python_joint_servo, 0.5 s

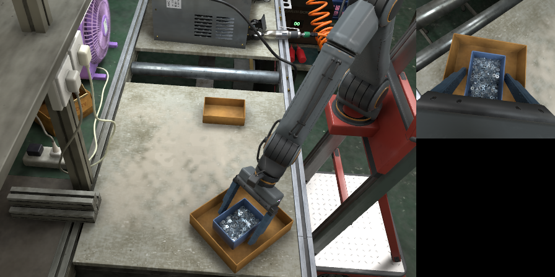R joints -50 20 124 -18 10 24, 477 441 782, 33 31 -89, 68 -73 0, 116. Torso joints 477. Camera 569 1082 1834, 1 -68 -74, -100 -6 4
arm.servo_j([-0.871, 0.345, 2.157, -0.311, 0.177, 0.414])
arm.gripper.move(0.116)
torso.move(0.477)

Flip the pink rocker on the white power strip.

arm.servo_j([-0.779, 0.224, 2.096, -0.039, 0.348, 0.142])
